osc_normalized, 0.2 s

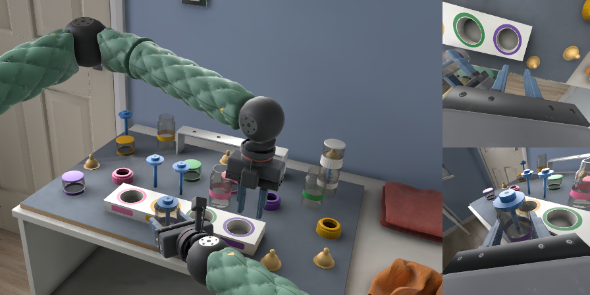R 573 -1 75, 27 94 -22, 96 -27 0, 54. L 682 -146 134, -1 0 -100, 40 -92 -1, 32. Base. Camera 63 -633 675, 65 61 -45, 71 -70 6

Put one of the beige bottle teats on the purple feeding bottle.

[0.000, 0.000, 0.000, 0.000, 0.000, 0.000, 0.09, 0.191, -0.236, -0.060, 0.000, 0.000, 0.000, 0.42, 0.000, 0.000, 0.000]
